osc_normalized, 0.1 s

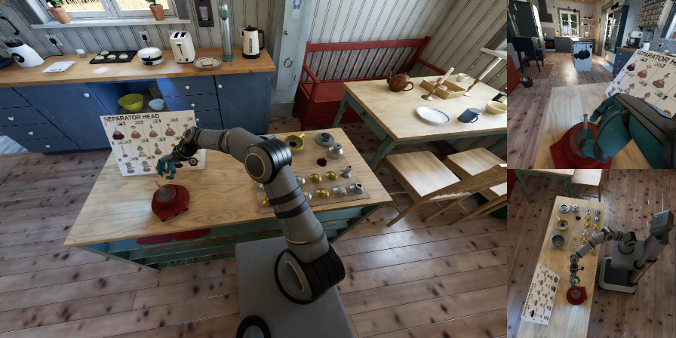R 434 432 189, -55 34 -77, 59 80 -7, 8, tips 14 25 90, 15 54 91, 5 37 62. Base. Head -8 52. Camera 14 149 725, 61 -9 -79, -15 -99 0

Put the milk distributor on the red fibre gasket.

[0.000, 0.000, 0.000, 0.000, 0.000, 0.000, 0.81, 0.000, 0.000, 0.000, 0.000, 0.001, 0.007, 0.000, 0.000, 0.000, 0.000, 0.000, 0.000, 0.000, 0.000]
